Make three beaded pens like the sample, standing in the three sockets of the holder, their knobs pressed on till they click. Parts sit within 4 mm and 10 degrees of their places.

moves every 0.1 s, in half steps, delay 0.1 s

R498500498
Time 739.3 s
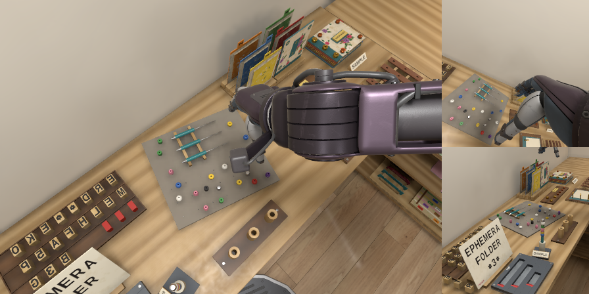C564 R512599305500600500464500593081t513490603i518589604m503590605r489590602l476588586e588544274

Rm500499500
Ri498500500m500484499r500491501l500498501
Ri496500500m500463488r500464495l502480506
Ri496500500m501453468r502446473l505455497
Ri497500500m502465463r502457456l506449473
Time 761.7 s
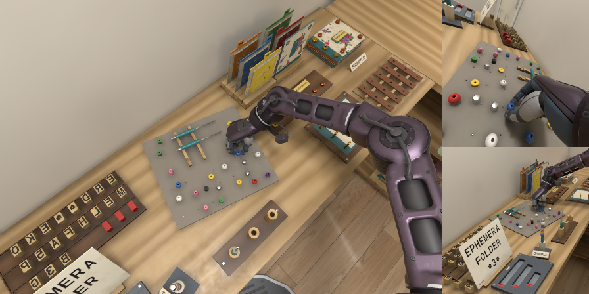C564 R515679334501598479400500495007t513525605i513552605m506537562r492534555l482533550e578607303

Rr500500497
R497488494m500500497l500500498
R496468489l500501498
R494444471500494500500r500501499
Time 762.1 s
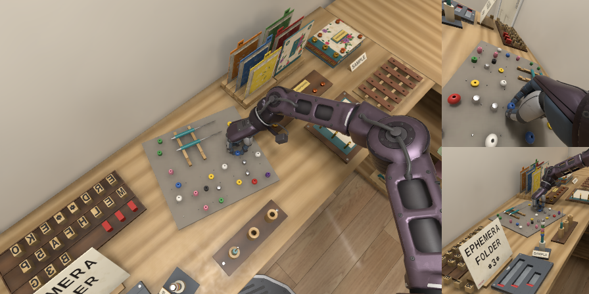C564 R515678333501598479400500495004t512527605i513551606m506537559r492534552l482533547e578605303

R491430441500484500500
R484428417500472500500
R482434404498464500500e509444494
R481442402498460500500e501450494
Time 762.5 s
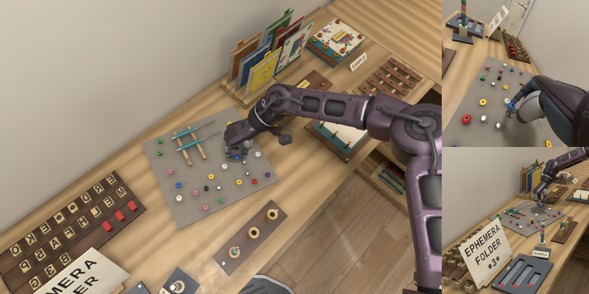C564 R513665321504598480402500482004t512527605i513551606m506537558r492535551l482534546e583593302

R481444400498456500500
R481446400500452500500
R483450401500452500500
R483450399498452500500
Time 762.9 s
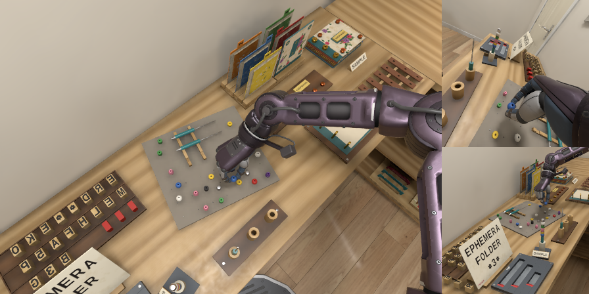C564 R510654302510598482412500453004t512527605i513551606m506537558r492535551l482534546e581585301

R485452399498456500500
R488454396498458500500
R494458393500462500500
R500466402500470500500
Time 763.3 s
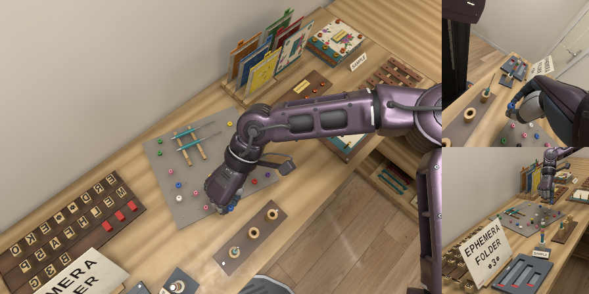C564 R507645282515598486430500428004t512527605i513551606m506537558r492535551l482534546e576578299

R508480423498482500500
R511494453498490498500
R508500478
hold
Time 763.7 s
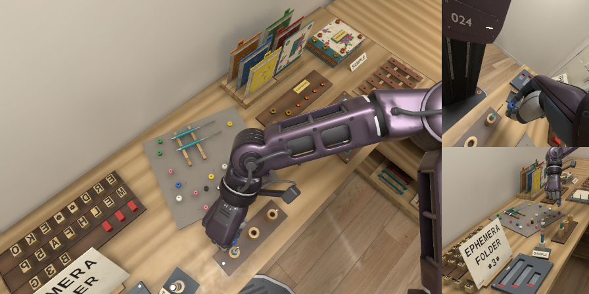C564 R509641268517598488440500420004t512527605i513551606m506537558r492535551l482534546e575575298

hold
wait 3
R498500498
hold
hold
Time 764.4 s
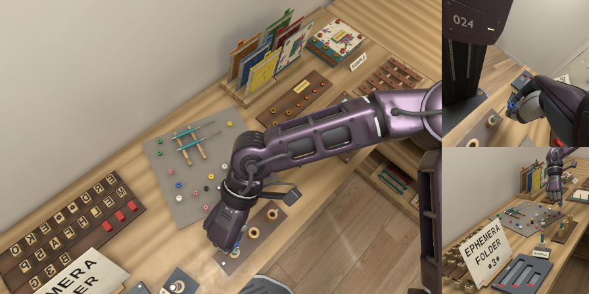C564 R509642268517598487440500420004t512527605i513551606m506537558r492535551l482534546e575575298

hold
R504502491
R512504486
R510506488
R505508495
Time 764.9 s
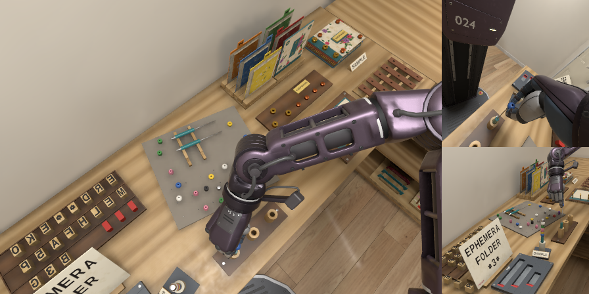C564 R511642266517598487440500420004t512527605i513551606m506537558r492535551l482534546e576575298

R500510498t502505498i501495498
R498514498
R498524498
R498534498
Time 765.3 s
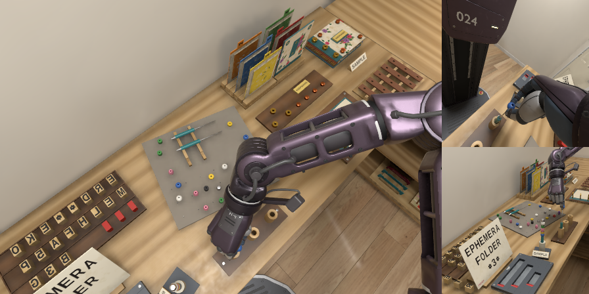C564 R511646267517598487440500420004t513527604i513551605m506537558r492535551l482534546e575577299

R500544498
R500550498
R500550498
R498546498
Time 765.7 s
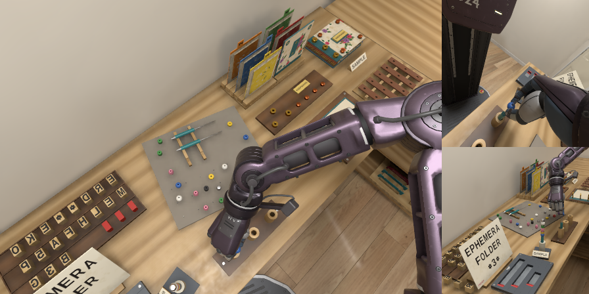C564 R511655267517598487440500420004t514527604i513551605m506537558r492535551l482534546e573582301

R498536498
R500524498
R500512498
Rt500505499
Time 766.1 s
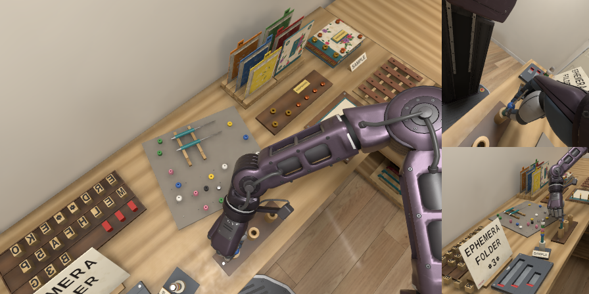C564 R511661267517598487440500420004t514527604i513551605m506537558r492535551l482534546e572585301

R497500496
hold
hold
Rt500504499i500497499
Rt499495502i499508502
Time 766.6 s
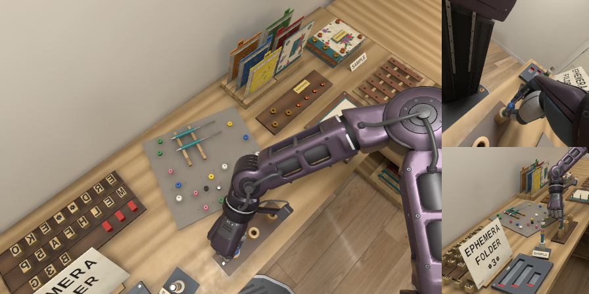C564 R511661267517598487440500420004t513527604i513551605m506537558r492535551l482534546e571585301

Rt500484502i499520502m500500502r500500501
Rt499470500i498532500r500500502l500500501
Rt500468497i499527498m500501503r499500503l501499502
Ri501519497m500500503l501499503
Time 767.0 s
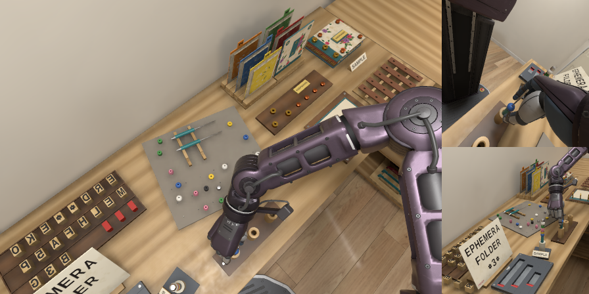C564 R511661267517598487440500420038t512506606i511577607m506537559r492535553l482534547e571585301

R500500498r500500502l500499502
hold
Rr500499501l500500501
R498500498t500503501i500497501
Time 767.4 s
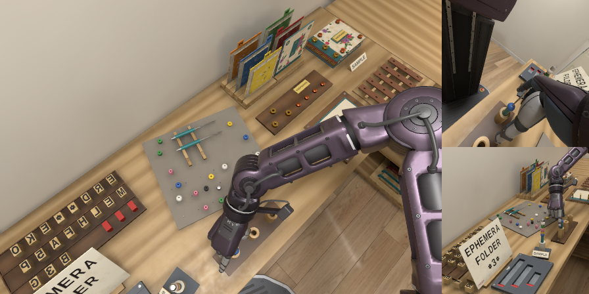C564 R511661267517598487440500420060t512490603i513588604m506537562r492534555l482532549e571585301

R487496509t501509499i500490497
R474492523t501514494i500488493
R465496549502508502500t500514489i500488488
R463506572505520505500t499511488i500490489
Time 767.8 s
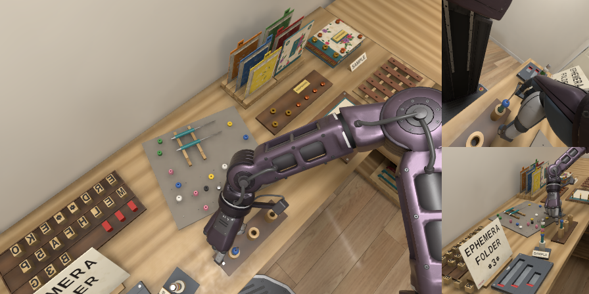C564 R507660272516598487438500421038t513504599i513573598m506537562r491534556l482533550e569586302

R469516585507532507500t500511492i501490493
R476524588510538508500t501511496i501490497
R482528587512542508500t501509498i500495499
R484528585512544508500t500503499i500495500
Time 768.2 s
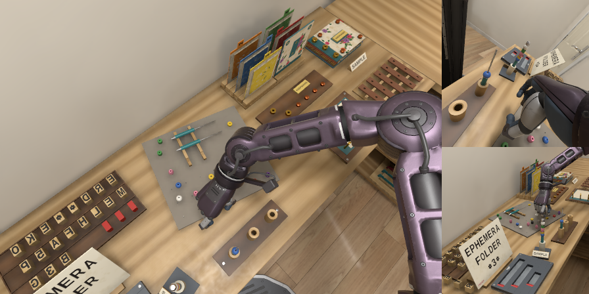C564 R501664290508599490421500439020t514517591i514562591m506537562r491534556l482533550e572590302

R485532584512544508500
R485536582512544510500
R484540578512540508500t500501500i500499500
R488546574509536506500
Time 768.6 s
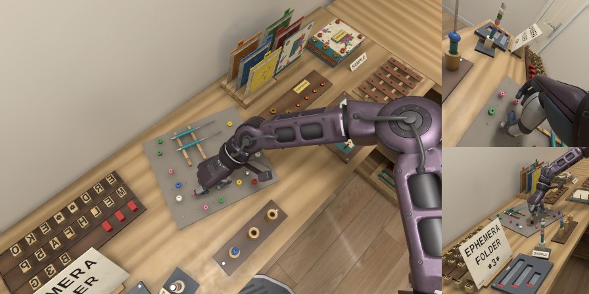C564 R498672307500600495406499465018t513518590i514559591m506537562r491534556l482533550e573594303

R488548557509526504500t501502500
R492544534507516503500i500497499m500500499r500500499l500500499
R496528513i500499500m499500500r500501500l500501500
R498512502502502502500t500501500i500501500r500501500
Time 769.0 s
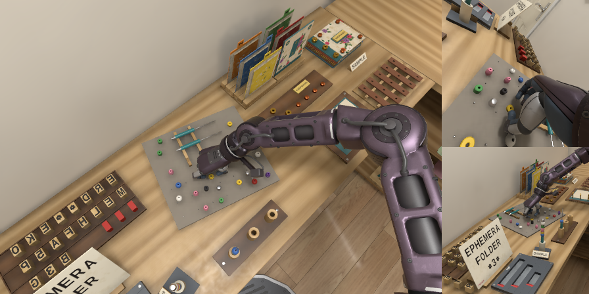C564 R497680316498600499403498478015t514520590i514557591m505537562r491534555l482533550e571601303

Rm500500501r500500501l500500501
Ri500501500
R500498498500500500500
R500502498
R498512498r500500499
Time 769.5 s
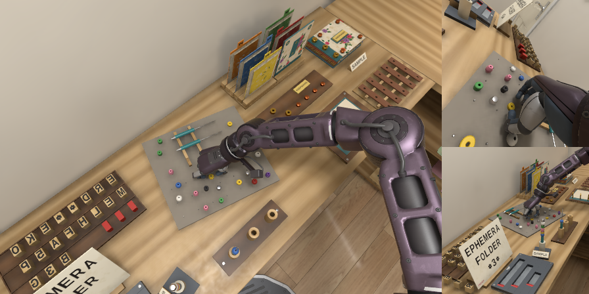C564 R497681316497600500403497478015t514520590i514559591m505537563r492534556l482533550e572601303

R497518496
R497516496
R500508498
hold
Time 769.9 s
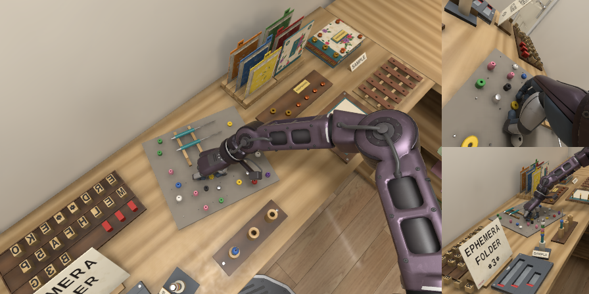C564 R497683316497600500403497478015t514520590i514559591m505537563r492534555l482533550e571603303

Rt500500501
hold
Ri500500501
Rt500503501i500497501
Rt500504501i500495501
hold
Ri501495500
Rt500503500i501494500
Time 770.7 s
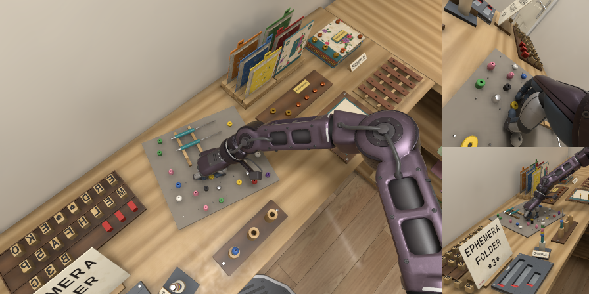C564 R497683316497600500403497478011t514523591i514556592m505537563r492534555l482533550e571603303

hold
Rt500498500i501495500
Ri501495500
Rt500497500i500495500
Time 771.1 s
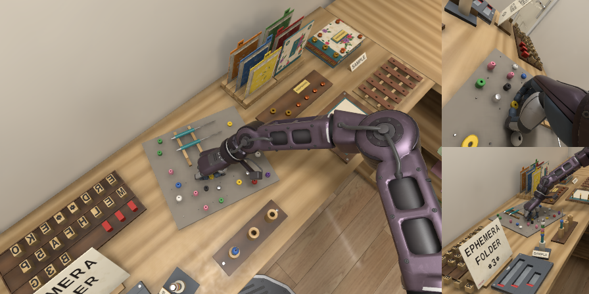C564 R497683316497600500403497478007t514524591i515550592m505537563r492534555l482533550e571603303

Ri500495500
R502504498t500501500i500499500
Rt500504499i500499499m500500498r500500499l501500498
Rm500500497r500500498
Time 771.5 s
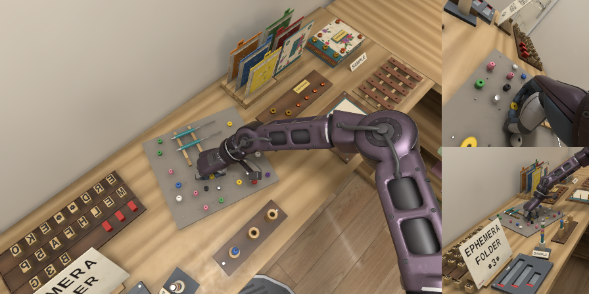C564 R496683316497600500403497478007t514522590i515548592m505537563r492534555l482533550e571603303

R500498498i500497499r500500497
R500488498m500500497l500500498
R499472496
R500454490
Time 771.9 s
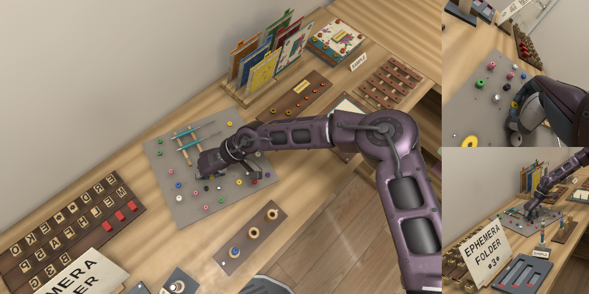C564 R497682316497600499403497478005t515525590i515548592m506537559r492534553l482533548e571601303

R504438469498492500500m500500499r500501499l500501499
R508426444498482498500
R510424425497470496500
R511428417495462497500
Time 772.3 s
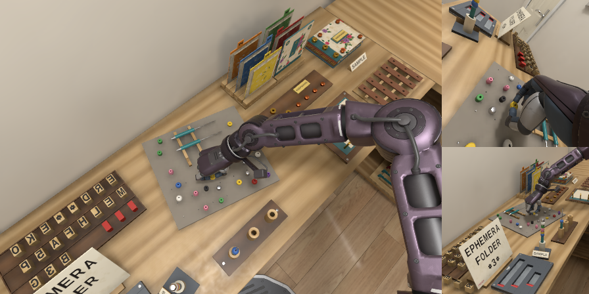C564 R498669309498600499405497470005t515525590i515548592m506537558r492534552l482534547e575590302

R512436412493456497500
R514440412493454497500
R515442410495454495500
R515444410495456495500
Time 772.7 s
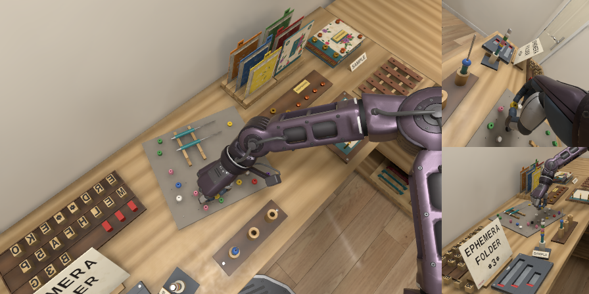C564 R501657291501600495417498444005t515525590i515548592m506537557r492535551l482534546e576583301

R519448407495460497500
R523454408495464497500
R527468419496472499500
R527486440496482499500
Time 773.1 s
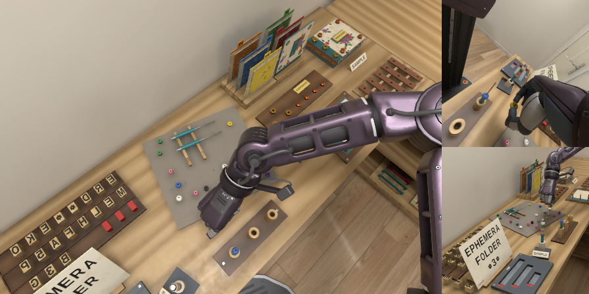C564 R505647273505600494435498424005t515525590i515548592m506537557r492535551l482534546e577577299

R518498466
R508500486
hold
hold
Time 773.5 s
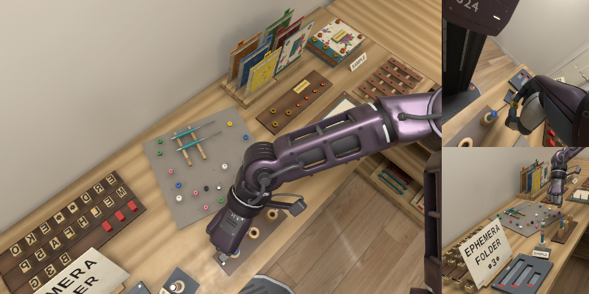C564 R509646267505600492439497421005t515525590i515548592m506537557r492535551l482534546e578576298

R506500491
R514502487
R512504490
R503506493
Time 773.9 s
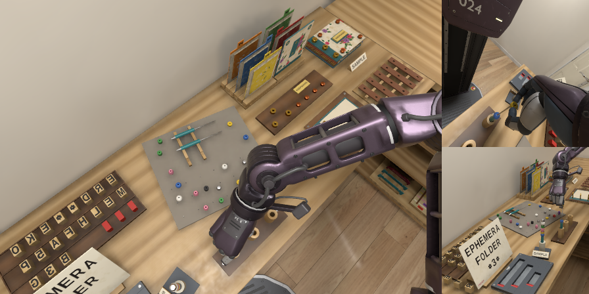C564 R511646266505600492439497421005t515525590i515548592m506537557r492535551l482534546e580576298

R497510496
R498516498
R500526498
R500538498
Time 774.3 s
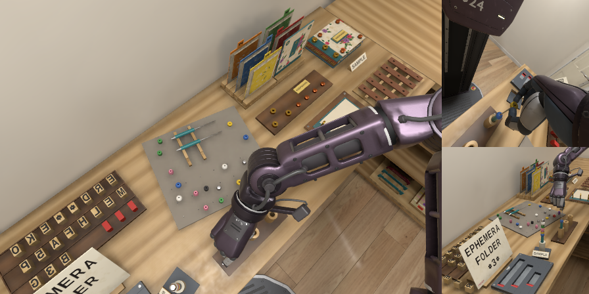C564 R511649266505600492439497421005t515525590i515548592m506537557r492535551l482534546e579577299

R500546498
R498550498
R498542498
R498530498
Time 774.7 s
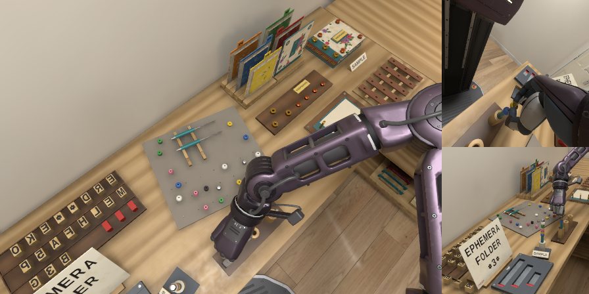C564 R511659266505600492439497421005t515525590i515548592m506537557r492535551l482534546e576583301

R500516498
hold
hold
hold
Rt499500501i500498500r500500499
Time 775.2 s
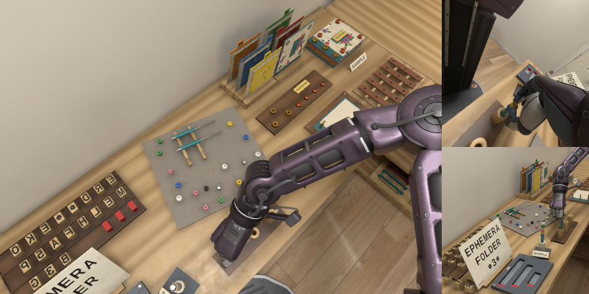C564 R511661266505600492439497421005t515525590i515548592m506537557r492535551l482534546e575584301

Rt500495507i499506508m500500501
Rt499483513i497523514m500500502r500500501
Rt500472512i497535510m500501503r500499502l500500501
Rt499472506i499531503m500500504r500499504
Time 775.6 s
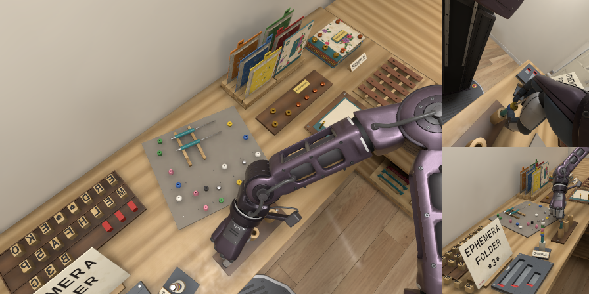C564 R511661266505600492439497421023t514514601i513563605m506537559r492534551l482534546e575584301

Rt500483501i501517499l500500501
Rt499492499i501507498l500500501
Rt499496499l500500501
Rl501499502
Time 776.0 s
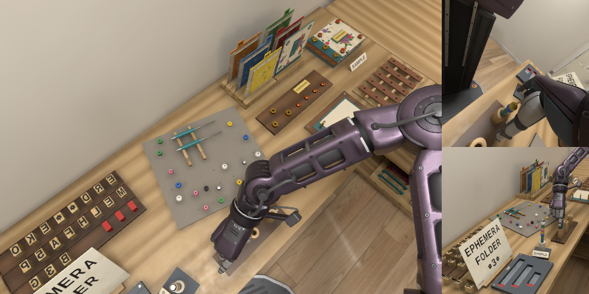C564 R511661266505600492439497421058t513491604i513587604m506537562r492533555l482534548e575584301

Rt500503501i500498501
R485496509t500511501i500482502
R466492527t500511501i500483502l500500501
R450500558499494496500t500512500i500488500
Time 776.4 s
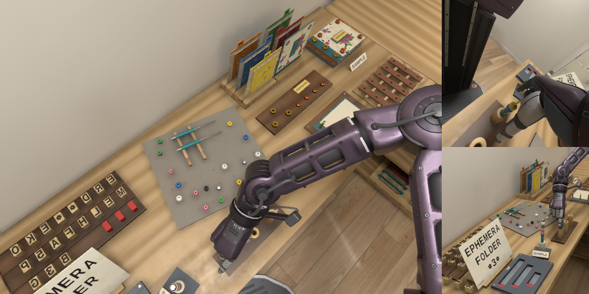C564 R509660267505600492439497421048t513497605i513578606m506537562r492533555l482533550e574584301

R439514587498486490500t500510499i500491499
R440534601495480487500t500511500i500490500
R444550600495476485500t500513500i500489500
R460558577498480488500t500511500i500495500
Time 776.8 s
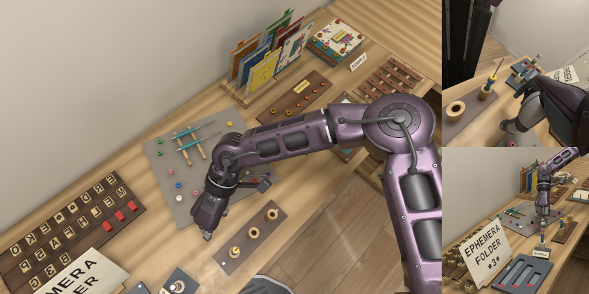C564 R498664285513599490447499415028t513510604i513564606m506537562r492533555l482533550e559596302

R474558548499488492500t500499500
R490542520501494496500t500502499i500494499m500500499r500501499l500500499
Rt500503500i500498500m499500500r500500501l500499500
R500504500i500497499m500500499r500500499l500500499
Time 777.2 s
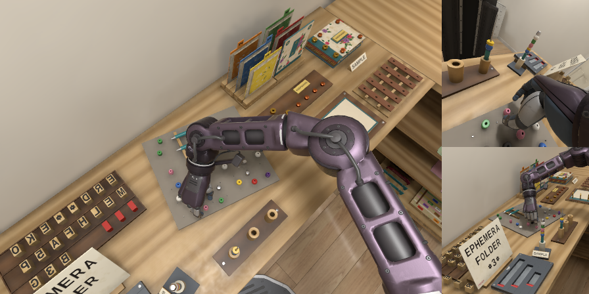C564 R494674294519598490454500411019t513516604i513558605m506537562r492534555l482533550e550604300

Rt500500501i500501500m500500501r500500501l500500501
Rt500501500i500498500l500501500
R500504498i500501501
R500522498t500502500
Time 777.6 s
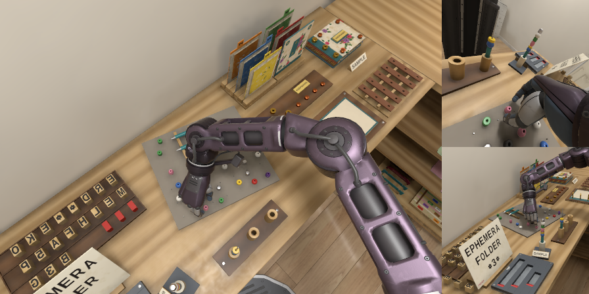C564 R494675294519598491454500411016t513519605i513557605m505536562r492534556l482533550e550605300

R500534498
R500526498l500499500
hold
R499500496
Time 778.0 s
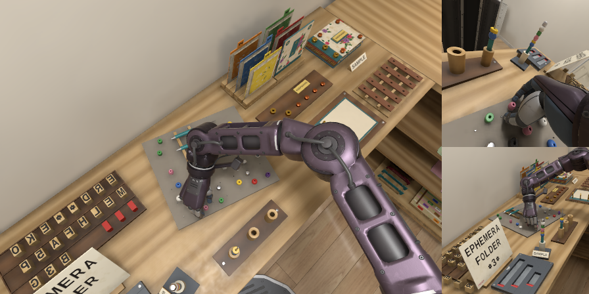C564 R494679294519598491454500411015t513520605i513558606m505536563r492534556l482533550e549608300

hold
Rt500503500i500497500
Rt500506500i500494500
Ri500494500
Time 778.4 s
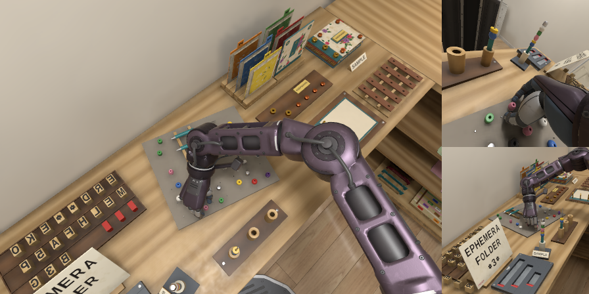C564 R494679294519598491454500411012t513522605i513556606m505536563r492534556l482532550e549608300

Rt500505500i500494500
Rt499505500i500494500
Ri500497500
R500498498t500505498i501494498m500500499r500500499
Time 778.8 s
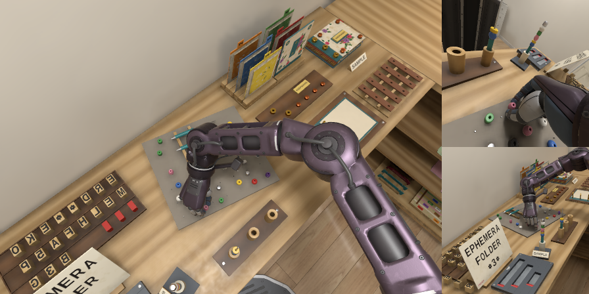C564 R494679294519598491454500411005t513527605i513551606m505537563r492534556l482532550e549608300

R499482496m500500497r500500498l501501498
R501458494t501507498i501492498r500500497
R508428478i501493499m500500497
R516406456m500500498r500500498l500500498
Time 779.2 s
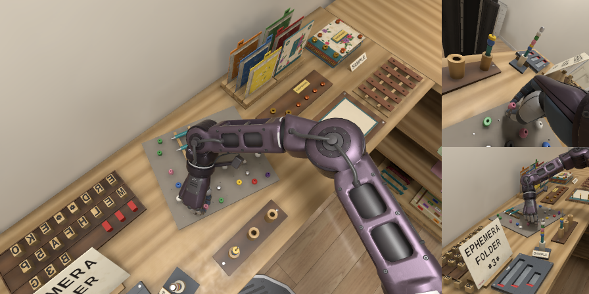C564 R494672293519598491454500411003t513527605i513549606m505537560r492534553l482533548e552602301

R525394438
R529390427
R536396420t500505499i501494498m500500499r500501499
R542408419i500495498
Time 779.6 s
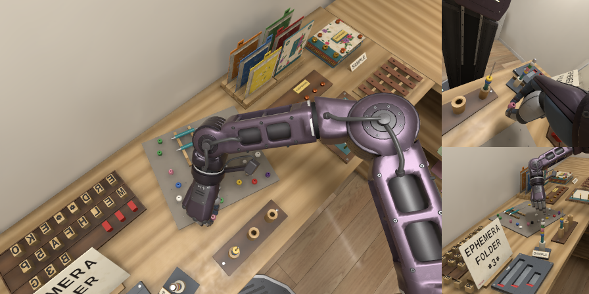C564 R500651279518598491454501411003t513527605i513549606m505537558r492534552l482533547e562585301

R543432429t500504499i500496498m500500501r500500501l500500501
R542462443e541460490
R530486466t501506498i501494498e527478493
Rt501507498
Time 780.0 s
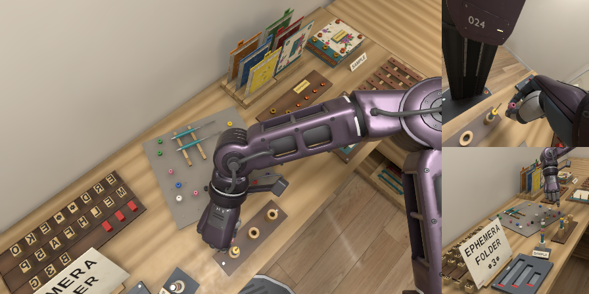C564 R509641268518598491454501411004t513527605i513549606m505537559r492534553l482533547e570576299

R501500496m500500499r500501499l500500499
hold
Rm500500498
R501500496r500500499
R509502494
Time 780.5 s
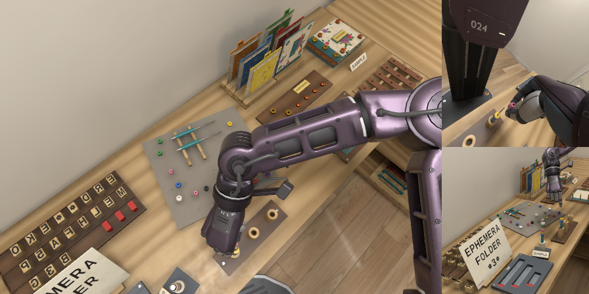C564 R509641267519598491454500411003t513528605i513549606m506537558r492535552l482533547e570576299

R513504491
R509506492
R503508495
R500512498
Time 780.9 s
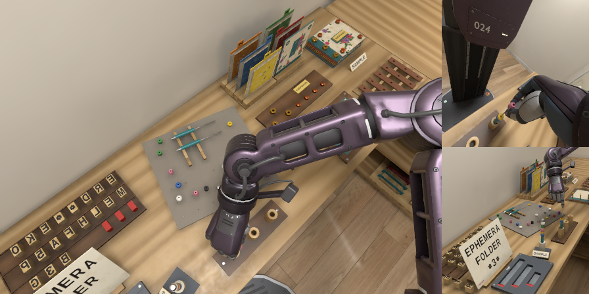C564 R511642266519598491454500411003t513528605i513549606m506537557r492535551l482533546e572576299

R498516498
R498526498
R497534496
R499542496
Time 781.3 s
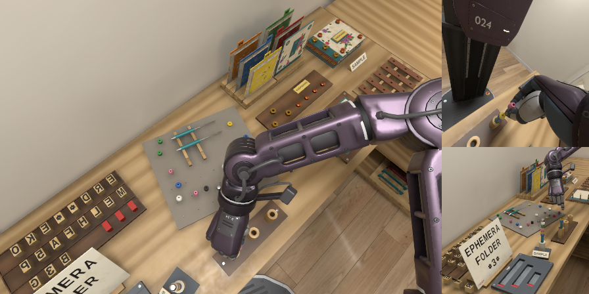C564 R511647267519598491454500411003t513528605i513549606m506537557r492535551l482533546e571579300

R500542498
R500536498
R498526498
hold
